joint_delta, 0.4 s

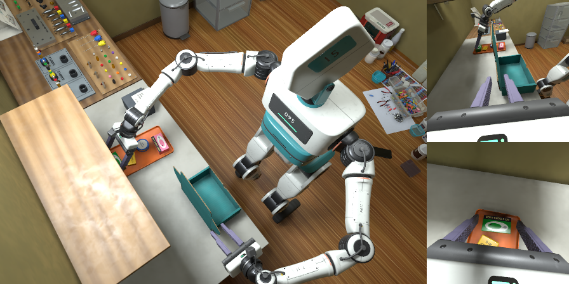R joints 87 43 -103 58 -96 43 -158, 720 -389 860, 56 -1 -83, -2 -100 0, 110. L joints 80 47 -86 68 -36 69 -84, 558 141 969, 0 -86 -50, -100 0 0, 36. Torso joints 341. Base. Camera 752 281 2120, -31 -34 -89, -80 60 4

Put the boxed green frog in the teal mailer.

R460484500471497461495477 L476438497518477431523464 B500500500
